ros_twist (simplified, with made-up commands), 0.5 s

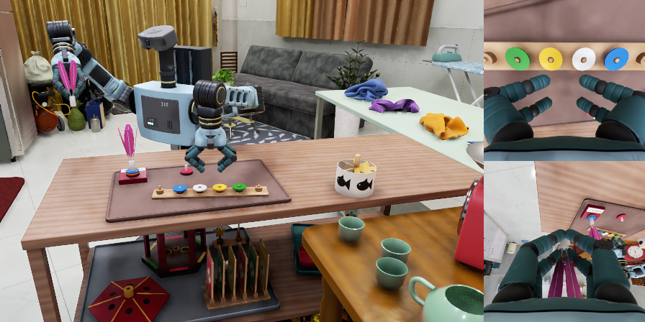R 538 21 1082, 36 50 -79, -82 58 -1, 0, tips 19 -5 130, 19 8 131, -19 10 132, -19 -11 132. L 489 494 904, -1 -2 -100, 54 -84 1, 35, tips 19 26 110, 19 -25 109, -19 -25 109, -19 25 110. Base. Camera 1309 1039 1332, -81 -44 -37, -48 88 0

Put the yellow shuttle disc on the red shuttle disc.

right_twist: {linear: {x: 0.000, y: 0.000, z: 0.000}, angular: {x: 0.00, y: 0.00, z: 0.00}}
right_gripper: {position: 0.000}
right_thumb: {thumb_x: 0.000, thumb_y: 0.000, thumb_z: 0.000}
right_index: {index_x: 0.000, index_y: 0.000, index_z: 0.000}
right_middle: {middle_x: 0.000, middle_y: 0.000, middle_z: 0.000}
right_ring: {ring_x: 0.000, ring_y: 0.000, ring_z: 0.000}
left_twist: {linear: {x: 0.012, y: 0.029, z: -0.032}, angular: {x: 0.00, y: 0.00, z: 0.00}}
left_gripper: {position: 0.035}
left_thumb: {thumb_x: 0.000, thumb_y: 0.000, thumb_z: 0.000}
left_index: {index_x: 0.000, index_y: 0.000, index_z: 0.000}
left_middle: {middle_x: 0.000, middle_y: 0.000, middle_z: 0.000}
left_ring: {ring_x: 0.000, ring_y: 0.000, ring_z: 0.000}
cmd_vel: {linear: {x: 0.000, y: 0.000}, angular: {z: 0.000}}
